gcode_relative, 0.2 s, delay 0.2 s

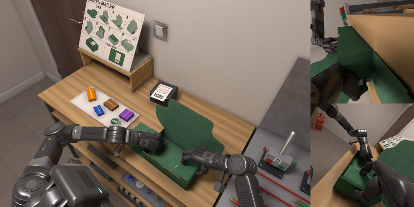R 545 -106 893, -5 26 -97, 0 97 26, 54, tips 15 13 124, 24 81 125, 6 82 125, -10 40 66, -22 39 60. L 592 94 850, 86 3 -51, 0 100 5, 0, tips 19 -34 107, 20 -48 107, 6 -47 65, -10 -43 56, -22 -42 51. Base. Camera 142 -248 1686, 53 44 -73, 63 -77 0

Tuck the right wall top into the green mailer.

T1 G91 G1 X-0.1 Y-2.1 Z-3.4 A-1.6 B0.0 C0.0 S47.4
T1 M100 (index) 0.0 -1.3 0.0
T1 M100 (middle) 0.0 -1.2 -0.3
T2 M100 (thumb) -1.7 0.1 0.2
